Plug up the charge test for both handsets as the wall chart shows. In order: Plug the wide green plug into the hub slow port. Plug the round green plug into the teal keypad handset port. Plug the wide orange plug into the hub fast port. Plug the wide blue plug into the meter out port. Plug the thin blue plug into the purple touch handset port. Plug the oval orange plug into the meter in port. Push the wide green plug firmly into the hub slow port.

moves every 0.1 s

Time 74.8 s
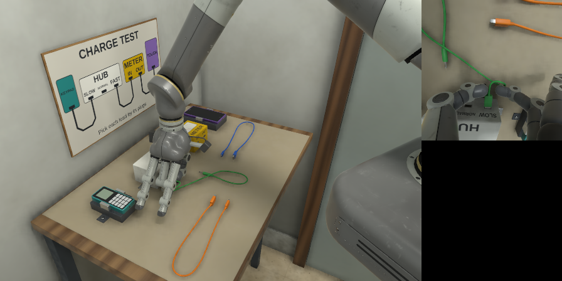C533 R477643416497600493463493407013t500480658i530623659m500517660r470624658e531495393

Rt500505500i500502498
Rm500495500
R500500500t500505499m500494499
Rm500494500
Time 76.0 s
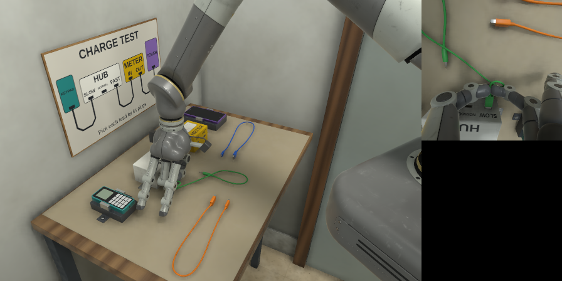C533 R477643416497600493463493407000t500486658i530615665m500507660r470619662e531495393

Ri500495503m500486491r500492506
Rt500511493i500498501m500484489r500492505
R499499500t500513492i500498501m500481487r500492505
Rt500514491i500493504m500479485r500492505
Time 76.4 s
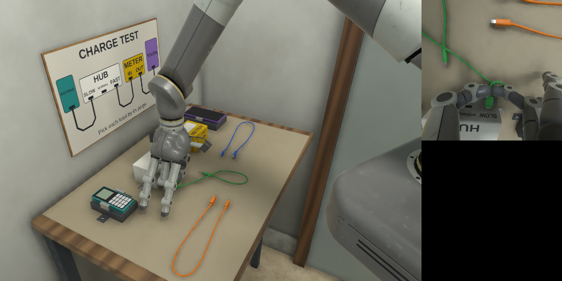C533 R477643416497600493463493407000t500487658i530609669m500506659r470609669e531495393

R498499501t500516491m500477484r500492505
R496499502t500516490i500493504m500476483r500492505
R495499503i500495503r500494503
R495499503i500495502
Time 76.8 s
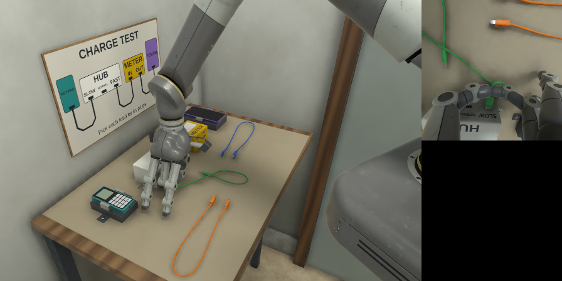C533 R477643416498600493463493408000t500489657i530602673m500505658r470600674e531495393

R494499504t500516490
R493499504r500498501
R493499504i500496501r500497501
R492498505
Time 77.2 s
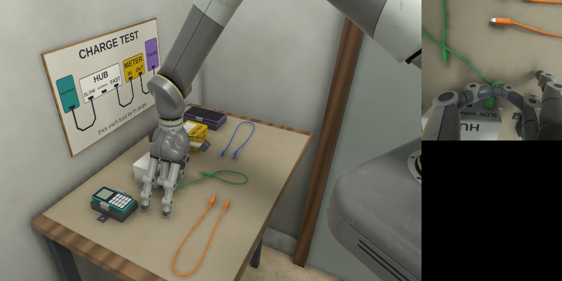C533 R476643417497600493463493408000t500489657i530598675m500505659r470598675e531496393

R493498504m500475482
R493499504r500499500
R492499504
R492499505
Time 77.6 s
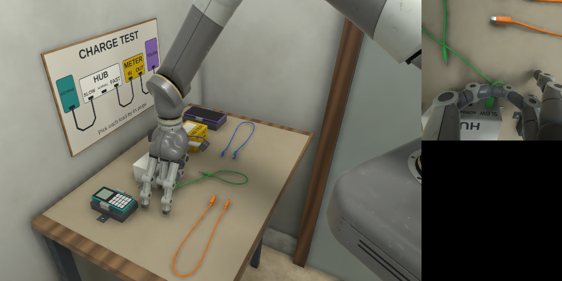C533 R476643417498600493463492408000t500489657i530594676m500505659r470595676e530496393

hold
hold
R496498502
R500498500i500501500m500476483
